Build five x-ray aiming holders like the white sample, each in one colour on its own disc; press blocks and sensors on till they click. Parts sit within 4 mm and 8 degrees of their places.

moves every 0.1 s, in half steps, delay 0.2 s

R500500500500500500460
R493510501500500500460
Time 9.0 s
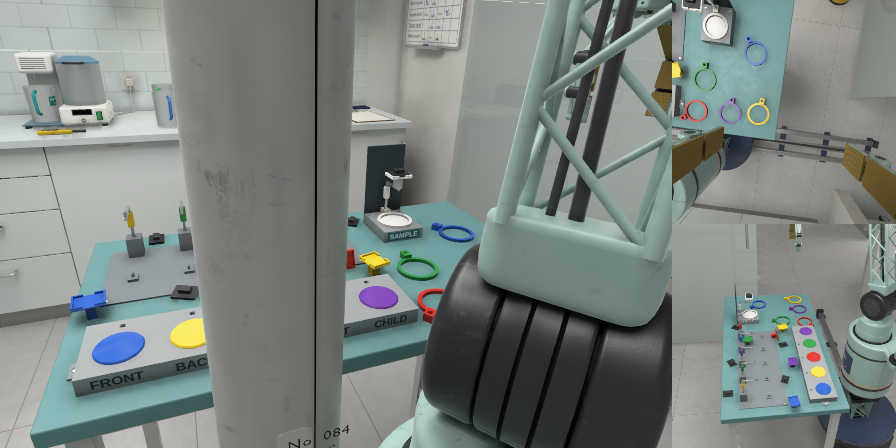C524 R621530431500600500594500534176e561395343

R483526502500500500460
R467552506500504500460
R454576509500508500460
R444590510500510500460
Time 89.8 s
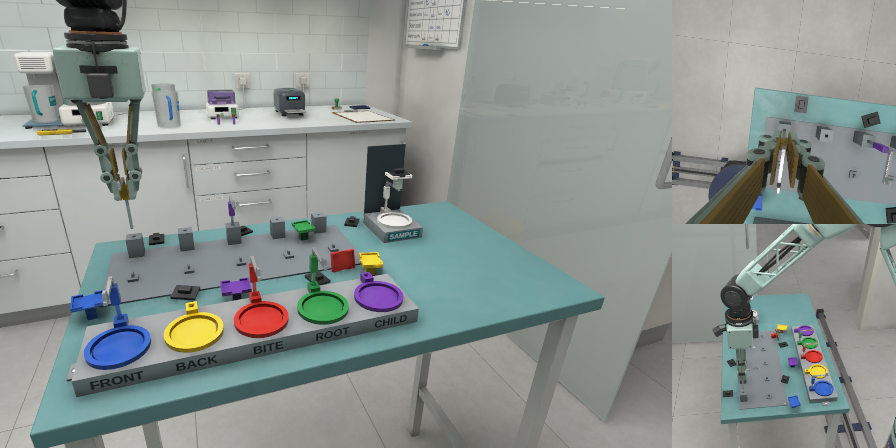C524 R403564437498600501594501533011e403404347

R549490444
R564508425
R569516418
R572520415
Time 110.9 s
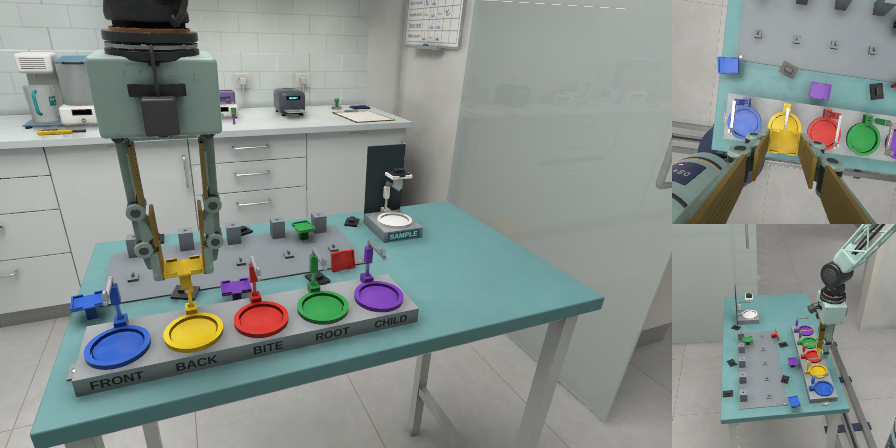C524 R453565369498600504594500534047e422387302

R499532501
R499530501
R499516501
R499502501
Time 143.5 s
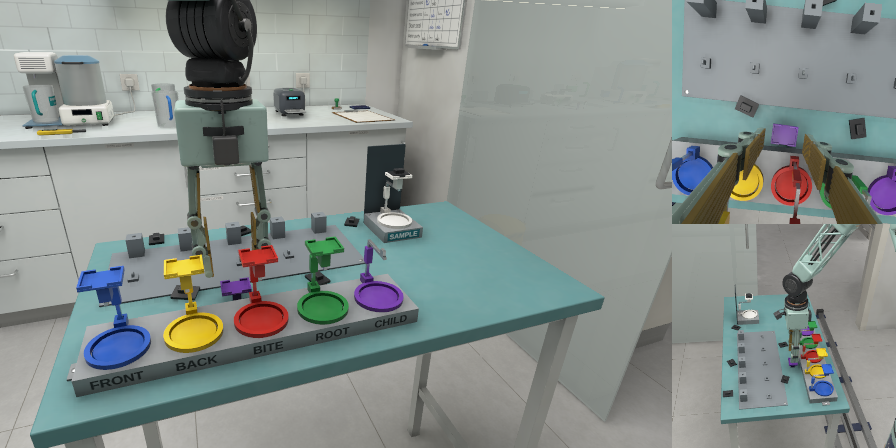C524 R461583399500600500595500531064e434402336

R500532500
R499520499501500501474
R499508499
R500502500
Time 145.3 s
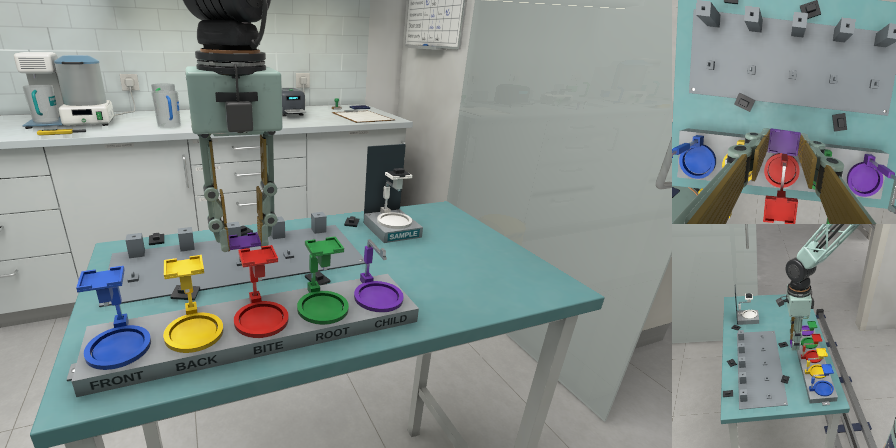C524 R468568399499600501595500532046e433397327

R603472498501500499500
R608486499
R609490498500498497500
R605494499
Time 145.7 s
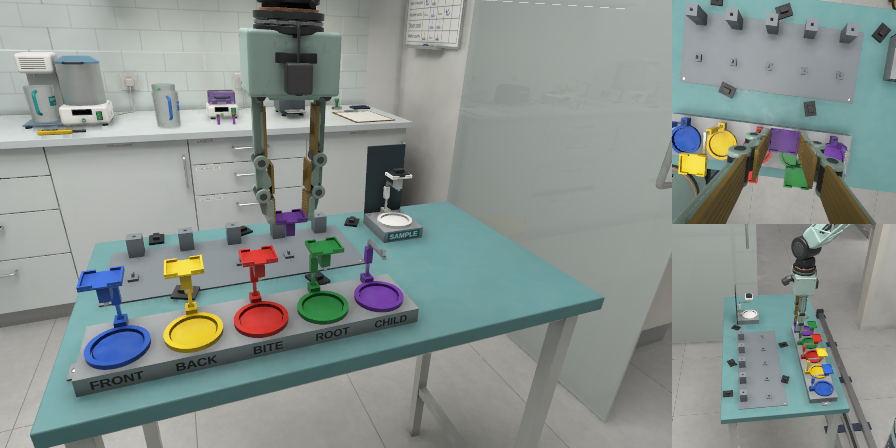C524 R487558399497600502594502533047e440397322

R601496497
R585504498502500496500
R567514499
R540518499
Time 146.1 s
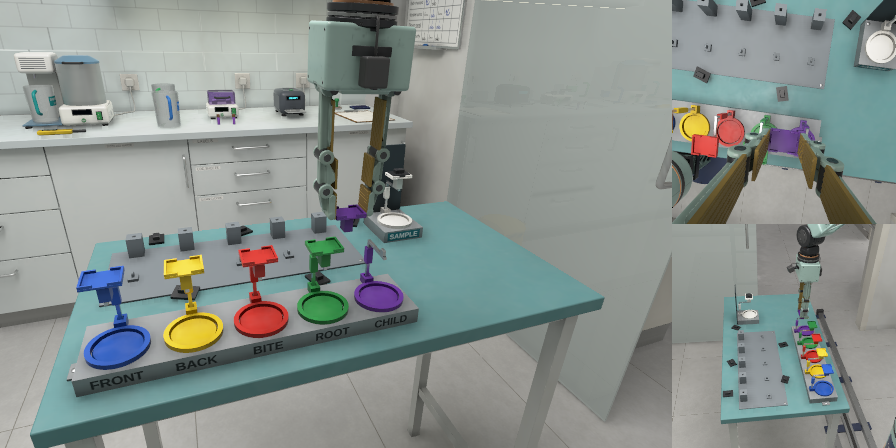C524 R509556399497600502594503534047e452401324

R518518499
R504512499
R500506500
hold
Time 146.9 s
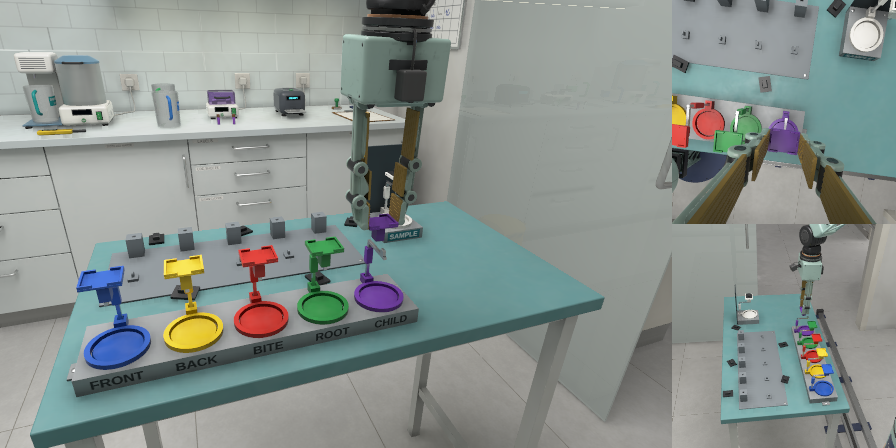C524 R519560398498600503594501534047e458404326

R505508482
R503508489
R502508496
R501508499
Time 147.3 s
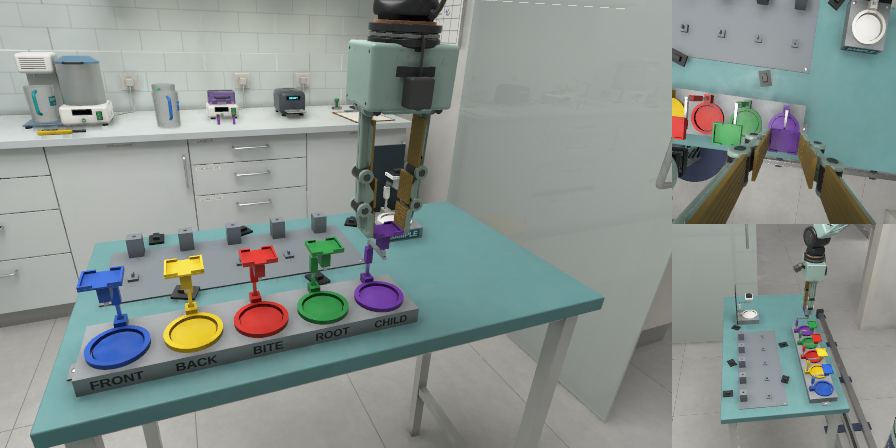C524 R521561394498600503594501534047e459404324

R500510500
R500510500
R499510501
hold
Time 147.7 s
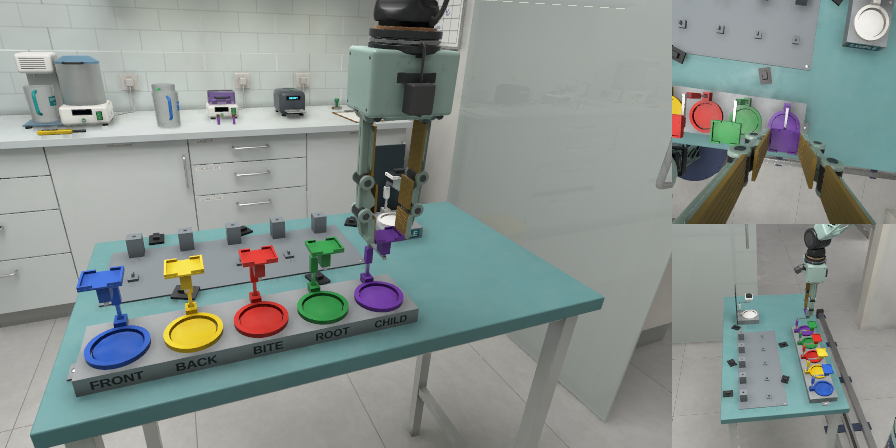C524 R521563394498600503594501534047e460404324

hold
R500504500
R500498500
R500488500
R498476504
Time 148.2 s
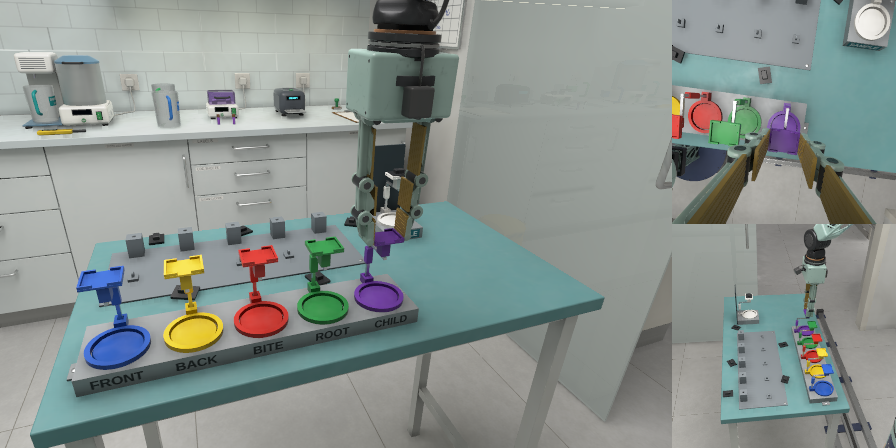C524 R521564394498600503594501534047e460404325

R495474513
R493482522
R493494522
R494500517
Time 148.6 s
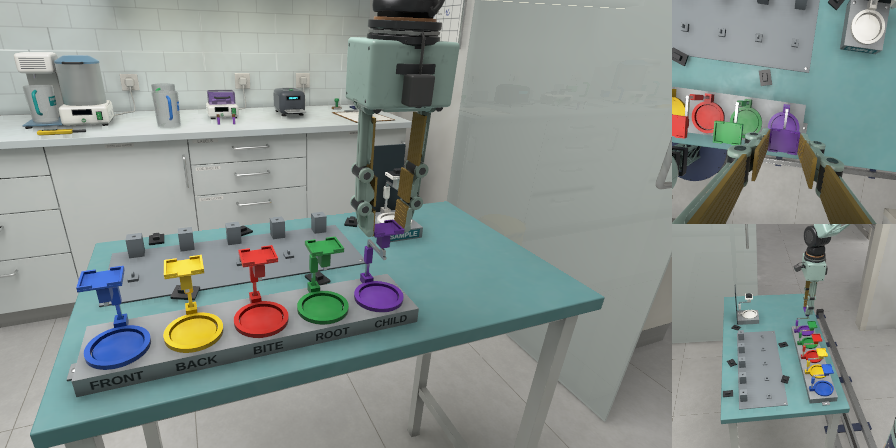C524 R520560395498600503594500534047e458403324

R497502508
hold
R500500500
hold
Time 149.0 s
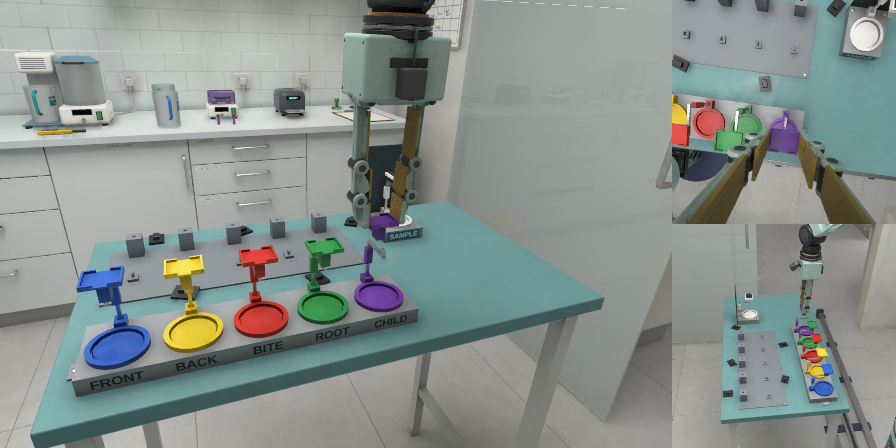C524 R519559398498600502594501534047e458404326

R501500499
R505504490
R507508480
R507510478
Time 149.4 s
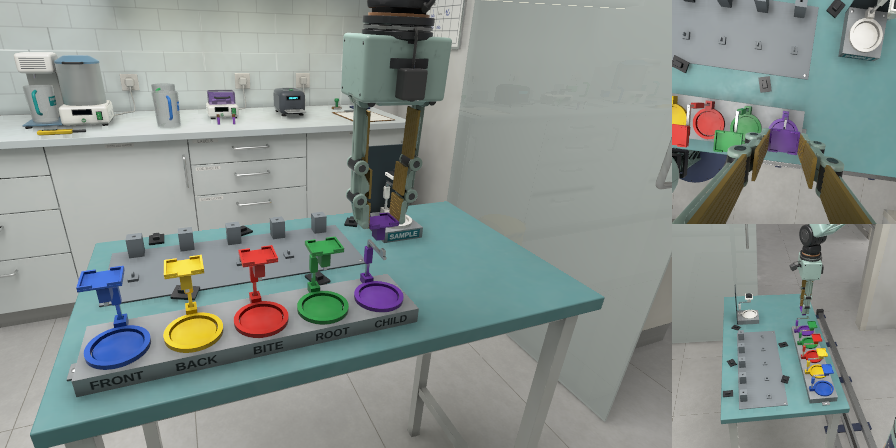C524 R519559398498600503594501534047e458404325

R505510482
R503510489
R502508496
R500508500
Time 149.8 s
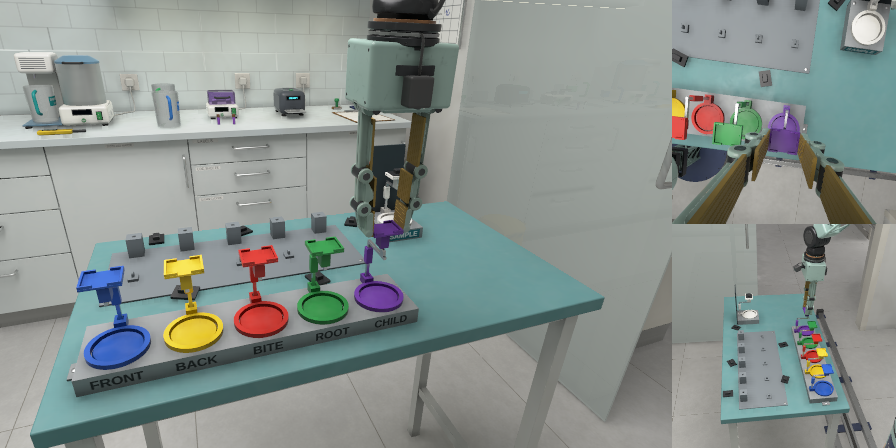C524 R520561394498600503594501534047e459404324

R500510500
R500510500
R500508500
R500506500
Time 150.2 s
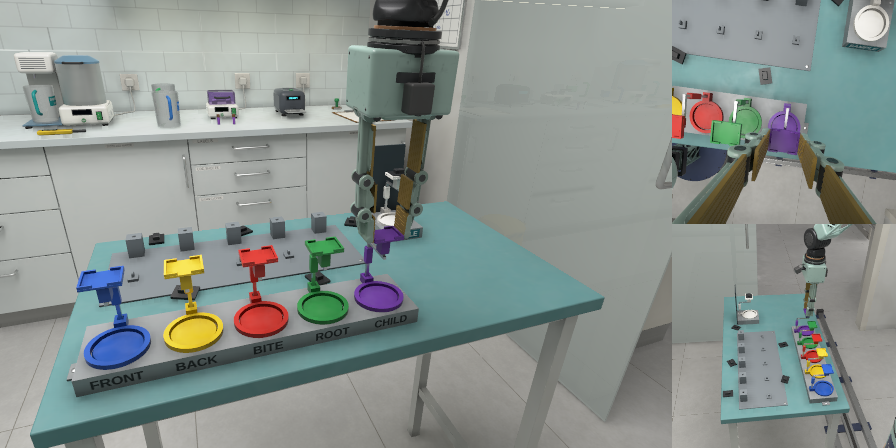C524 R521563394498600503594501534047e459404324

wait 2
R499502501
R499498501
R499486501
R499474501
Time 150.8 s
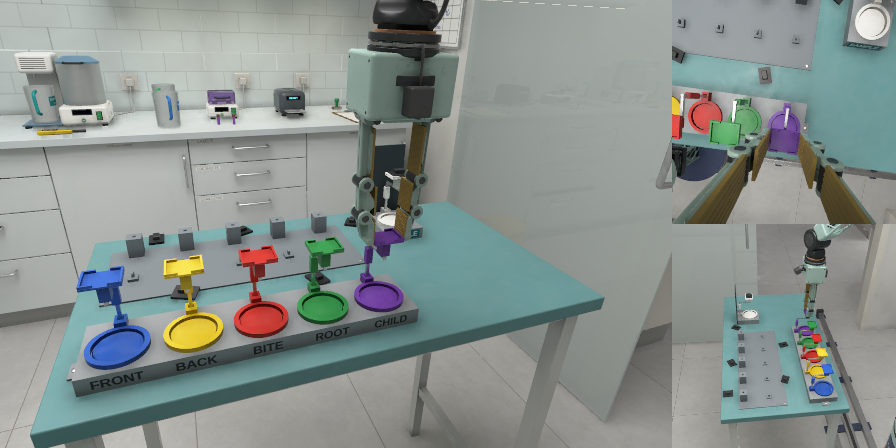C524 R521564394498600503594501534047e460404325

R497474511
R493482522
R492494524
R494500517
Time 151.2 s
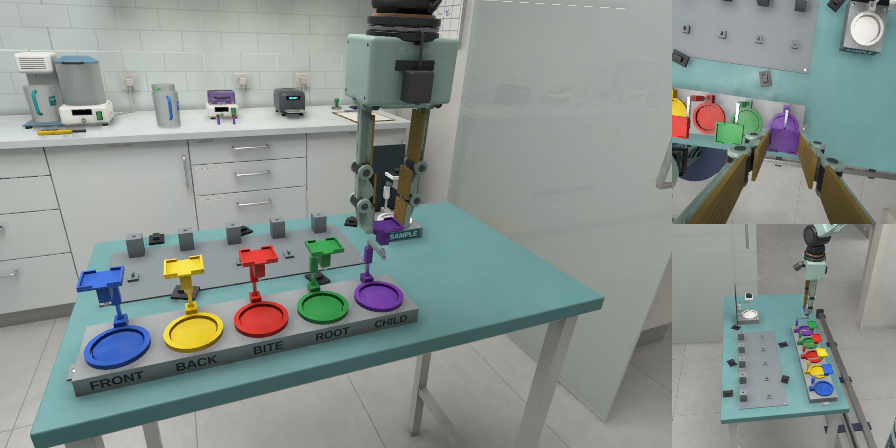C524 R520559396498600503594500534047e458403323

hold
hold
R500500500
hold
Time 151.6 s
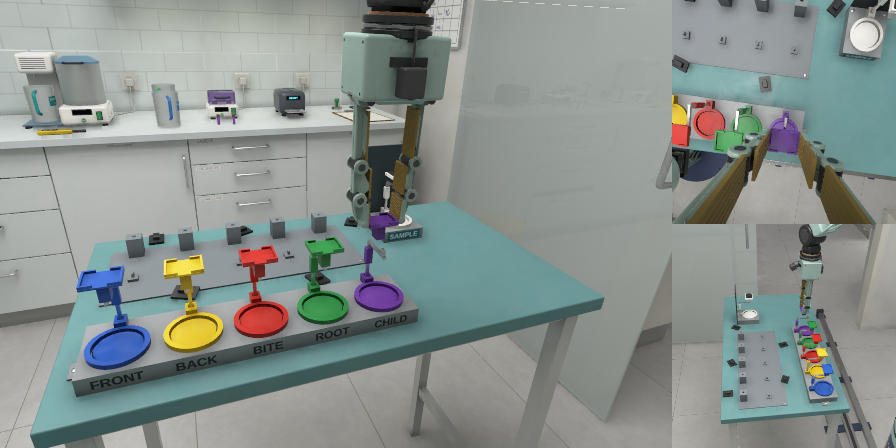C524 R519559398498600502594501534047e457404326

R501500499
R503504489
R507510480
R508512476
R508510479
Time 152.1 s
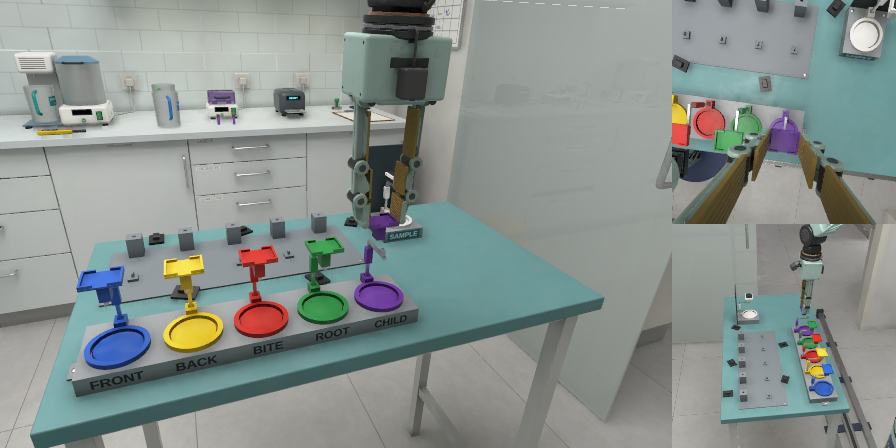C524 R519559398498600503594501534047e458404325

R503510486
R502508496
R500508500
R500510500
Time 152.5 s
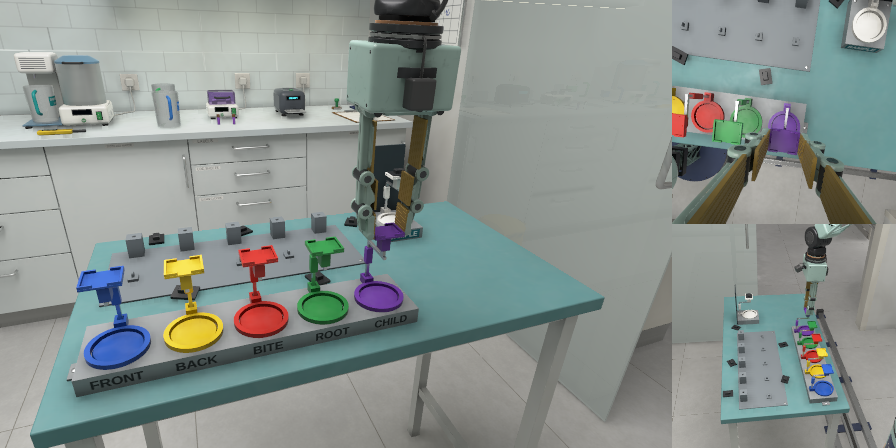C524 R521562393498600503594501534047e459404323

R500512500
R500510500
hold
hold
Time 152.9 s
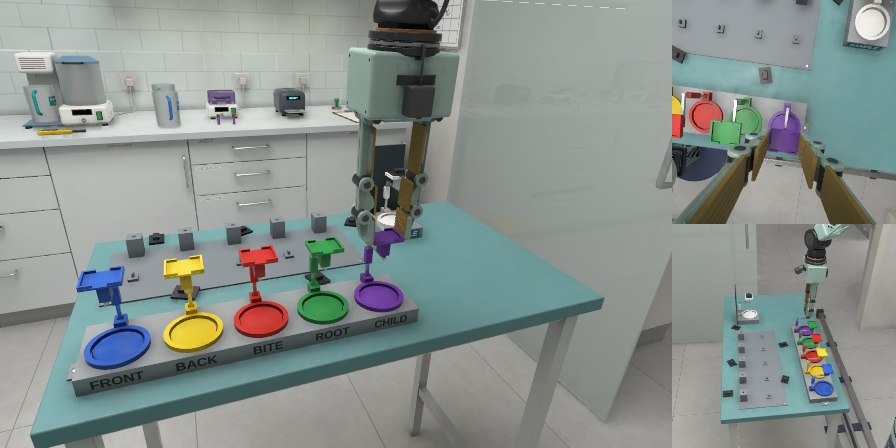C524 R521564394498600503594501534047e460404324

hold
R500498500
R500486500
R499474501
R495474513
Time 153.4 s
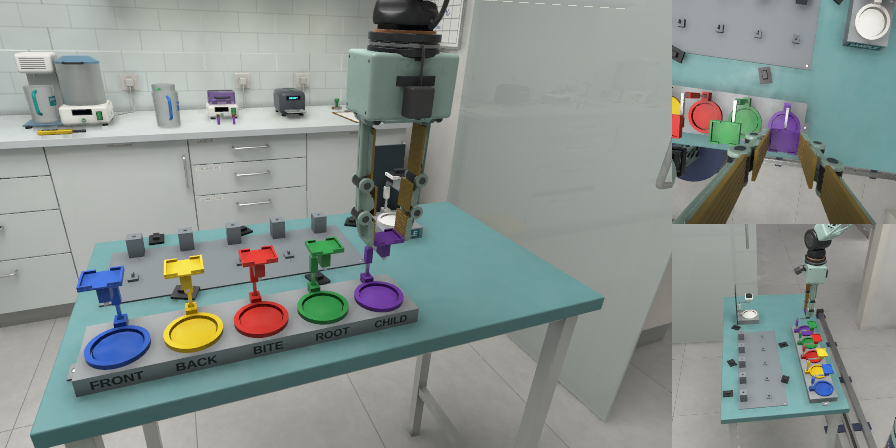C524 R521564394498600503594501534047e460404324

R492482524
R492494527
R493500520
hold
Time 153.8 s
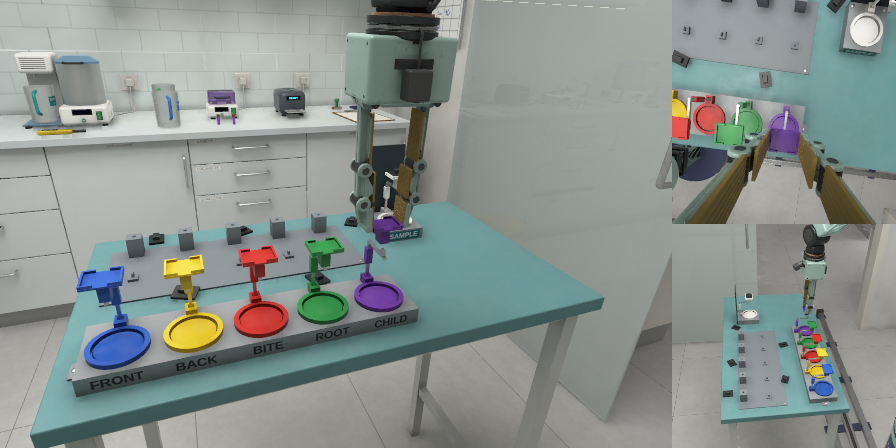C524 R520559396498600503594501534047e458403324

hold
R500500500
hold
R501500499
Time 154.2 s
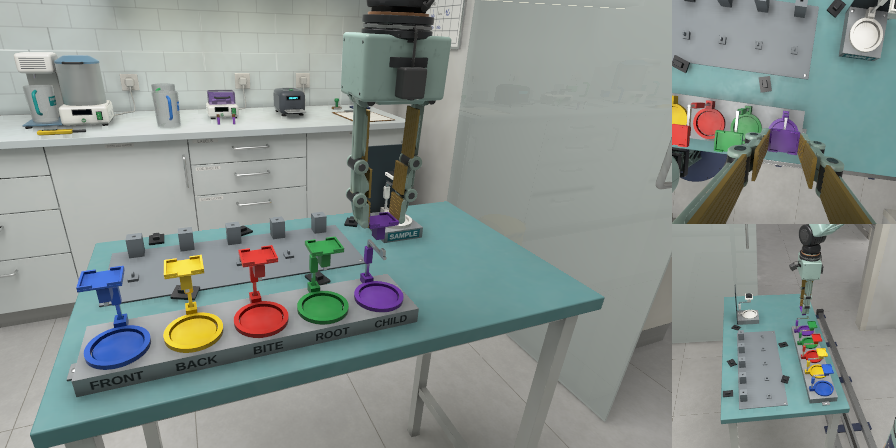C524 R519559399498600502594501534047e458404325

R503504492
R505510485
R507512480
R506510483499500499500
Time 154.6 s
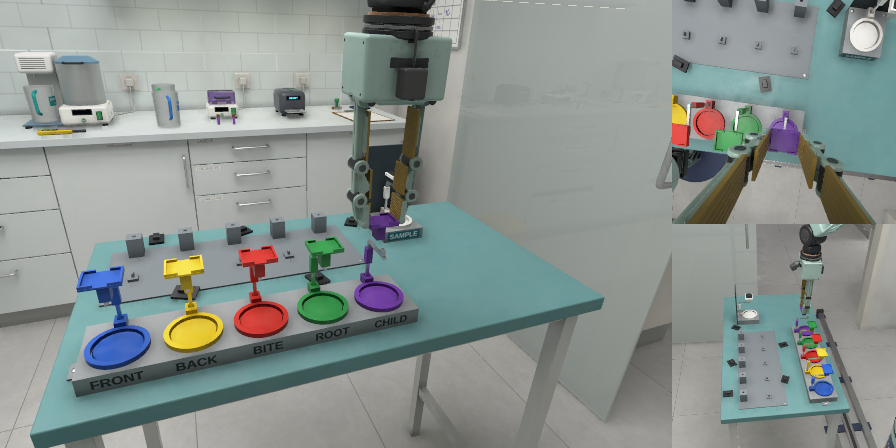C524 R519559398498600503594501534047e458404325

R503508489
R500508497497500500500
R500508500
R499512501
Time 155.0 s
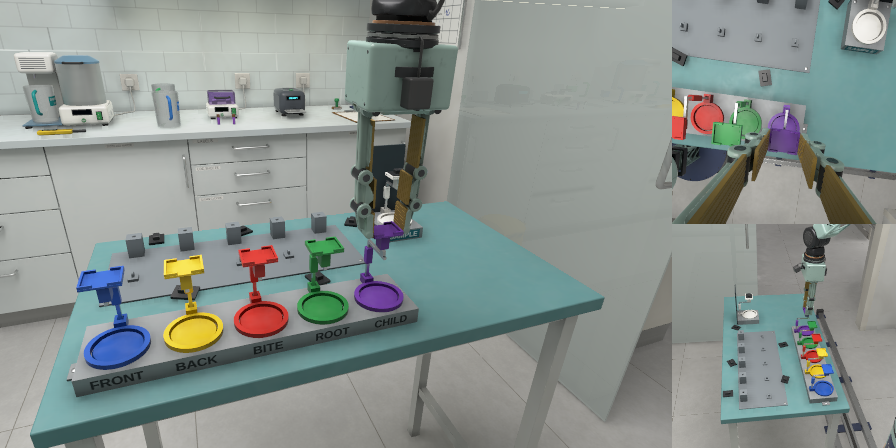C524 R520562395499600503594500534047e459404324

R499518501
R499520501
R500522500
hold
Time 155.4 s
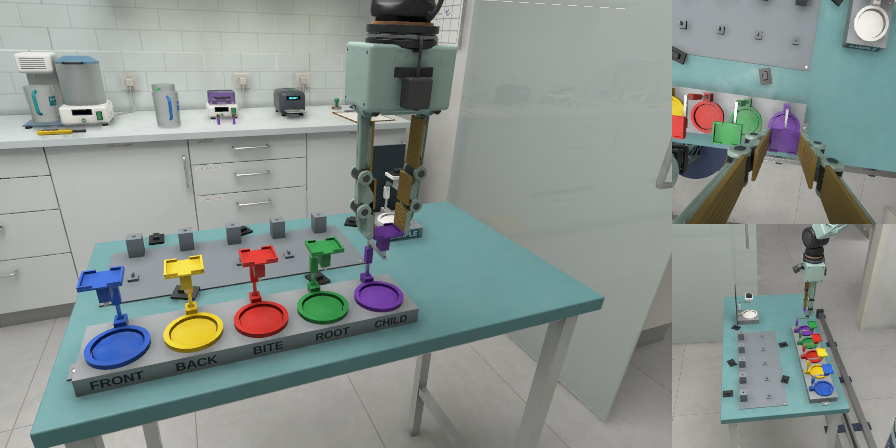C524 R520562394499600501594501534047e459404325

hold
R499512501
R499502501
R497488503
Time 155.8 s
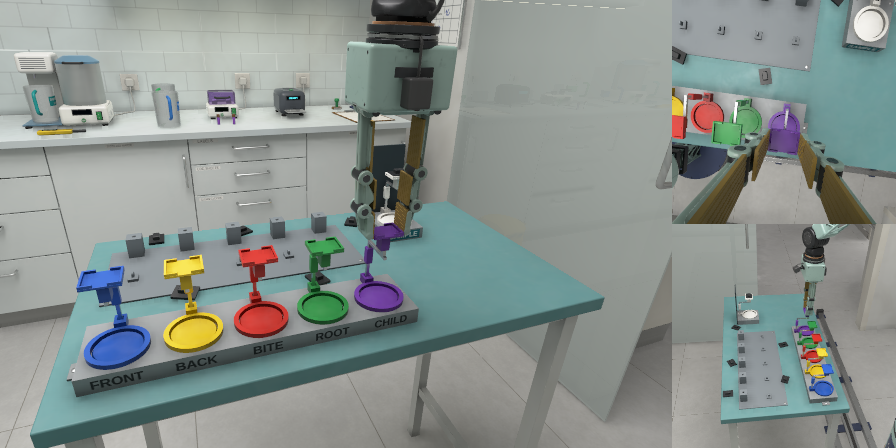C524 R520562394499600502594501534047e459404325

R499480501
R497478508503500500500
R494484517
R495494518
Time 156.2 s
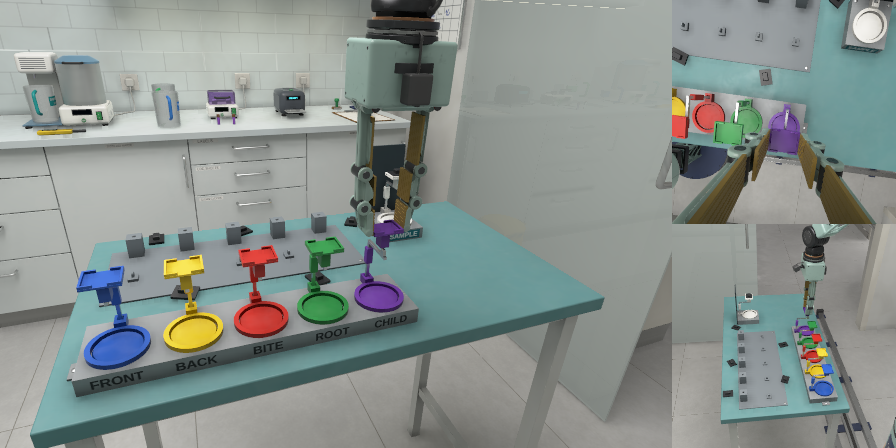C524 R520560395499600502594501534047e458404324

R497502514
R498504507
hold
R500498500
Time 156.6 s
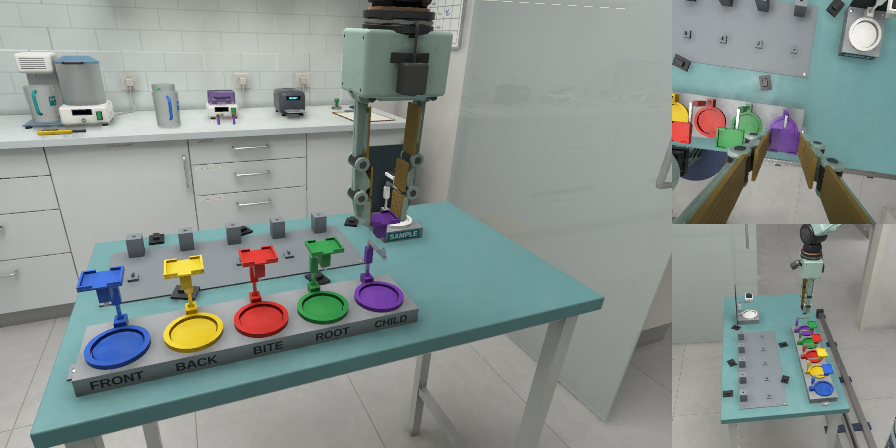C524 R519558398499600502594501534047e457403325

hold
hold
R503506492
R507510480
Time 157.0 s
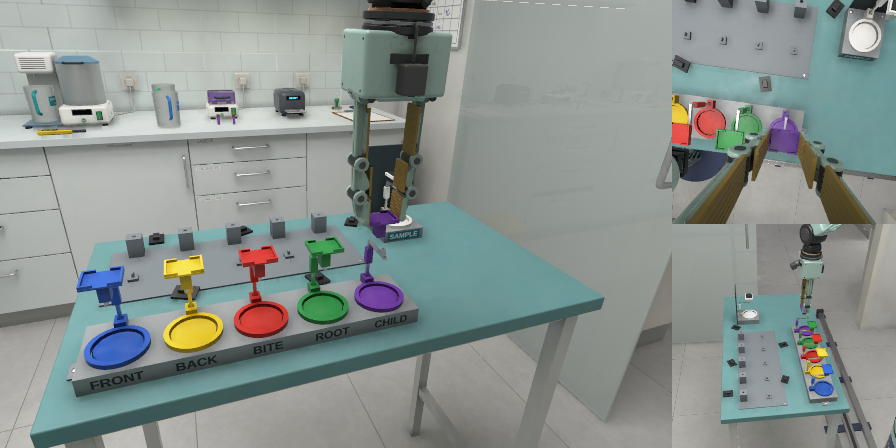C524 R519558398499600503594500534047e457403325

R510512478501500501500
R508510482
R503510489
R500508494
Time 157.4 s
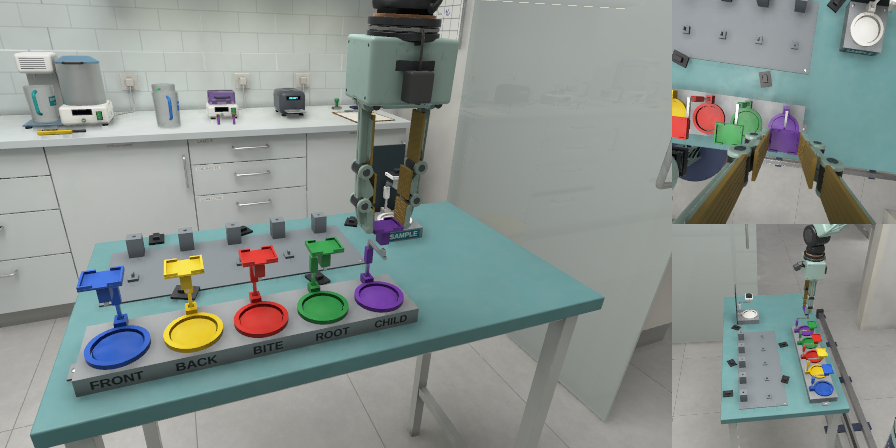C524 R521560395498600503594501534047e458403324

R501508499
R500510500
R499510501
R500508500
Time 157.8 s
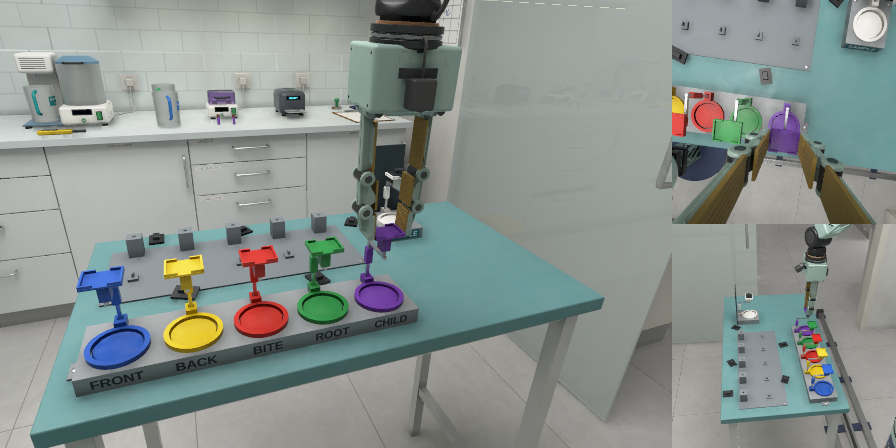C524 R521562394498600503594501534047e459404323

R500506500
hold
R500500500
hold
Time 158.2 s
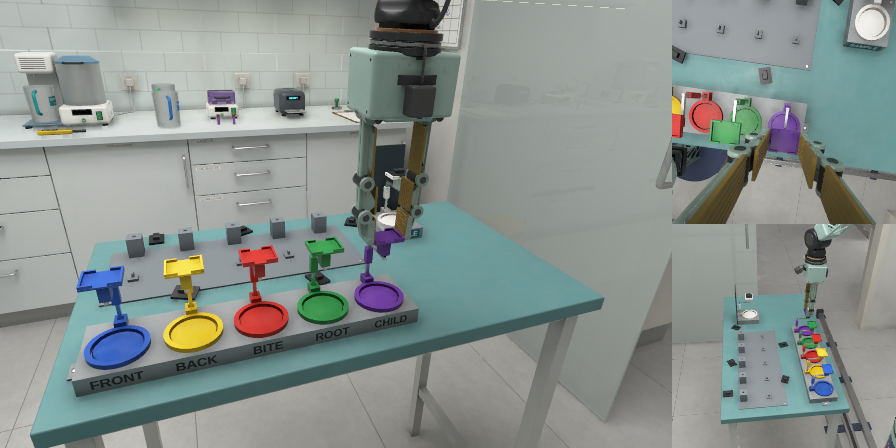C524 R521564394498600503594501534047e460404324

R500502500
R500512500
R499522501
R499526501
R498532504
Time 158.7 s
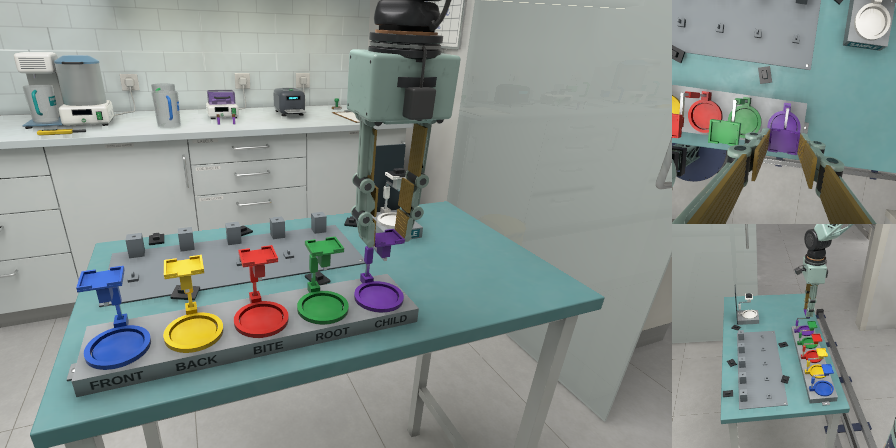C524 R521564393498600503594501534047e460405325

hold
R497526506
R498514504
R497500506
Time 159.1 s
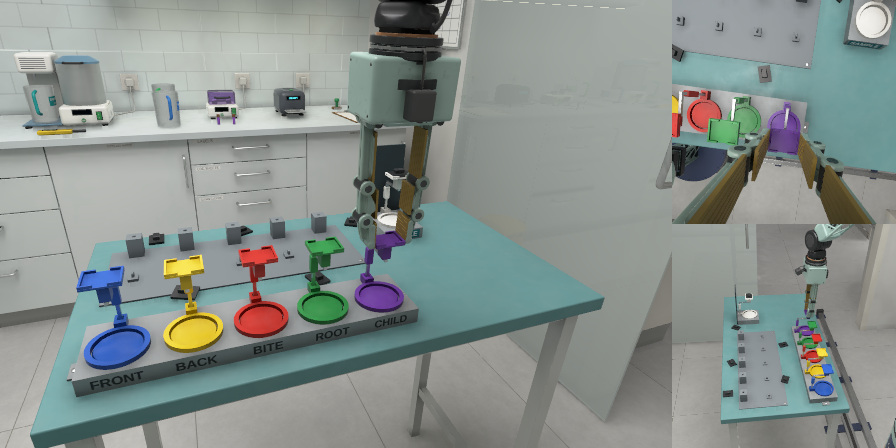C524 R521565393498600503594501534047e461405325

R497490506497500500500
R496484504
R497486503499500499500
hold
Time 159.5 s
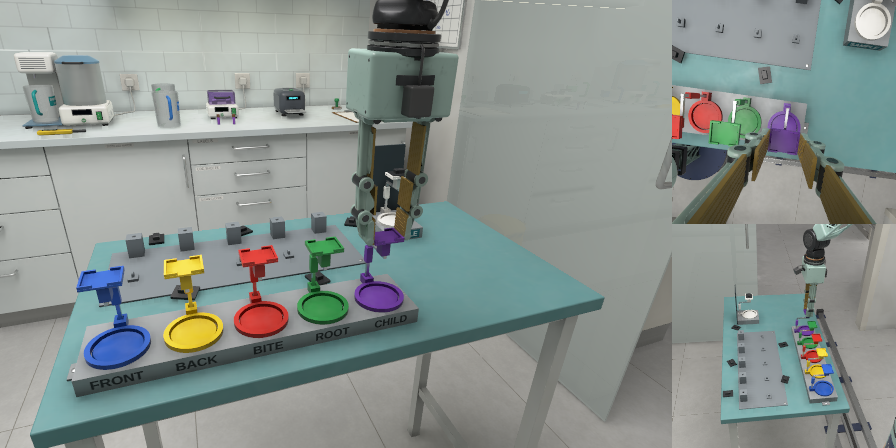C524 R521563394499600502594501534047e460405325

hold
hold
R501508499
R500516500
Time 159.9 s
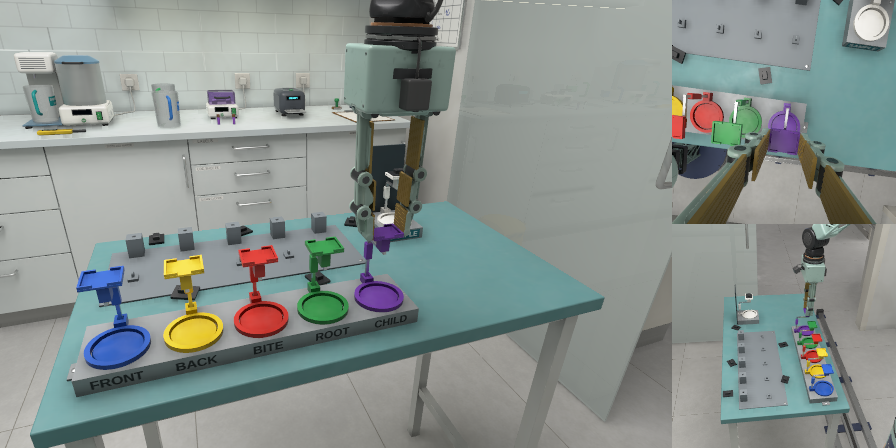C524 R520562394499600501594500534047e459404325

R500514500
R500504500500500500511
hold
hold
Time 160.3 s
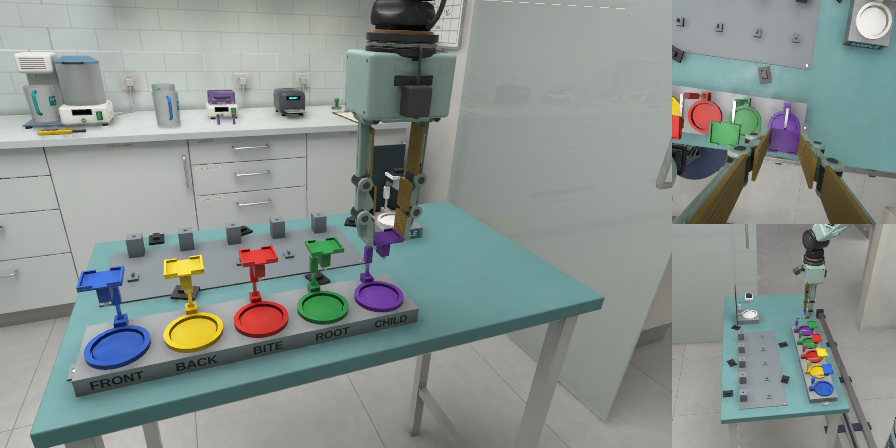C524 R521564394499600502594500534047e459405325

hold
R500498500
R500480500
R497462506500498500478
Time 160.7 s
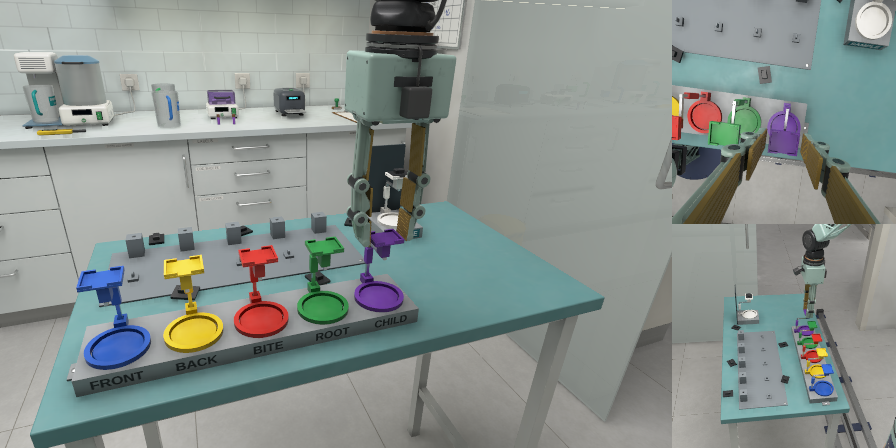C524 R521564394499600501594500534058e460405326

R488454525500494500500
R477462548497490500500
R467488574493480498500
R458514590490470495500
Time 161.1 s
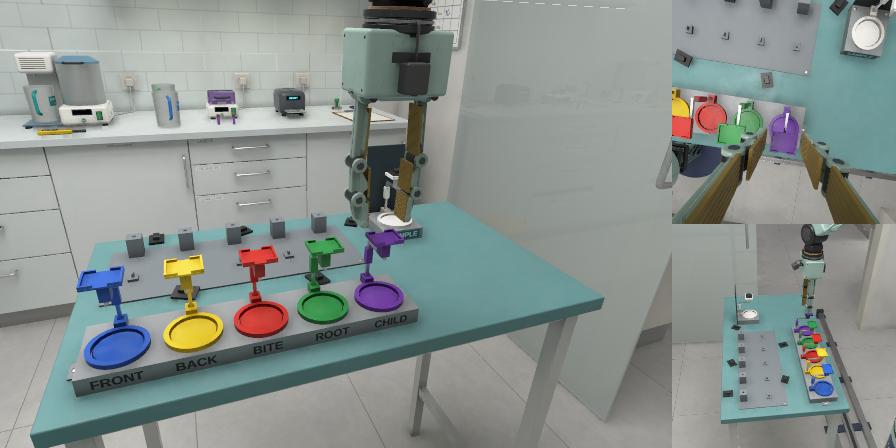C524 R519557398499600502593500537054e457403324

R454532598489464494500
R455536596492462494500
R462540595493462493500
R469540596493462493500
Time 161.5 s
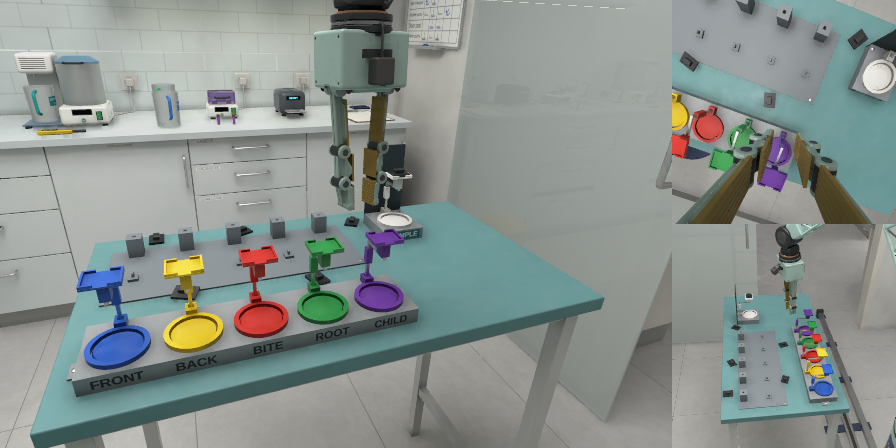C524 R511558414502600495585501553036e453408337

R477540599495462494500
R486540600496464493500
R494540600498464491500
R500540603498462489500
